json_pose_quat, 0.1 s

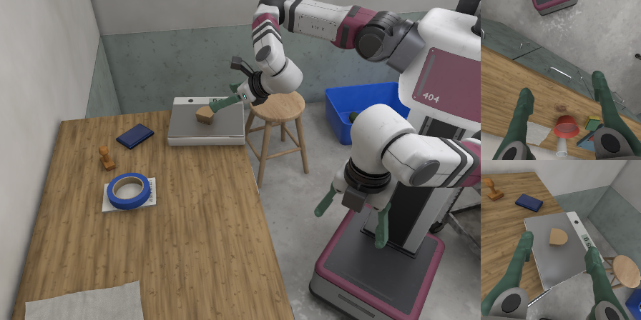R 281 -523 145, 7 -81 -58, -100 -9 0, 90. L 524 -61 200, 0 0 -100, 0 100 0, 100. Camera 972 12 756, -59 -41 -70, -58 82 0
{"right": {"position": [0.281, -0.523, 0.145], "rotation": [0.312, 0.654, -0.600, 0.339], "gripper": 0.090}, "left": {"position": [0.524, -0.061, 0.200], "rotation": [0.000, 0.000, -1.000, 0.000], "gripper": 0.100}}

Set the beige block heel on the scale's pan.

{"done": true}
